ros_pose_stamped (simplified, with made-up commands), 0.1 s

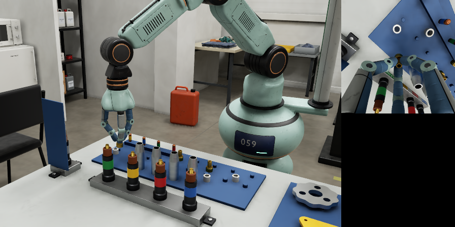R 457 -340 85, 0 0 -100, -19 98 0, 6, tips 0 -10 146, 11 6 146, -9 5 146. Base. Camera 1252 136 469, -88 -35 -32, -37 93 2
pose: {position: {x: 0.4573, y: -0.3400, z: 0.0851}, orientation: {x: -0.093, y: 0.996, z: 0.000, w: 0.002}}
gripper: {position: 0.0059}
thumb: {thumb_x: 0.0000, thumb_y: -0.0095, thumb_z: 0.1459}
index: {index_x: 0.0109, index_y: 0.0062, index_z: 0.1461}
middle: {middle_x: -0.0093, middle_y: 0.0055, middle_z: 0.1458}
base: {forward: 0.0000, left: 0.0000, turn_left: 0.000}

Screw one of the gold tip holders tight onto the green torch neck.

pose: {position: {x: 0.4934, y: -0.3283, z: 0.1181}, orientation: {x: -0.184, y: 0.983, z: 0.000, w: 0.002}}
gripper: {position: 0.0000}
thumb: {thumb_x: 0.0000, thumb_y: -0.0001, thumb_z: 0.1408}
index: {index_x: -0.0027, index_y: -0.0014, index_z: 0.1384}
middle: {middle_x: 0.0024, middle_y: -0.0006, middle_z: 0.1388}
base: {forward: -0.0001, left: 0.0001, turn_left: 0.000}
